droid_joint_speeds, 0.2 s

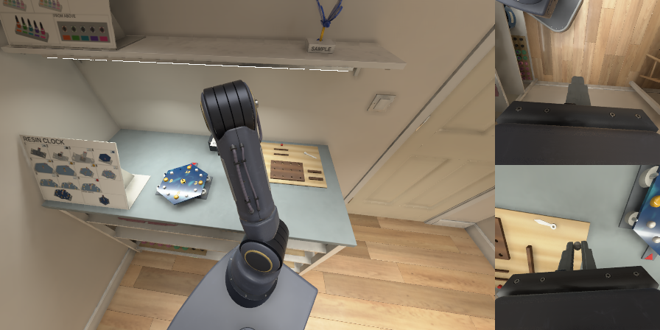R joints -12 28 -57 99 9 52 3, 392 -448 104, 0 -1 -100, 73 69 -1, 13. L joints 61 -33 12 120 -6 76 -21, 171 380 252, 1 0 -100, -48 88 0, 0. Torso joints 535. Base. Head -54 49. Camera 18 -64 686, 39 -53 -75, -81 -59 0

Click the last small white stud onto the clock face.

[-0.10, 0.34, 0.31, -0.40, 0.03, 0.19, 0.02, 1.00, 0.00, 0.00, 0.00, 0.00, 0.00, 0.00, 0.00, 1.00, 0.000, 0.000, 0.000, 0.00, 0.00, 0.00]
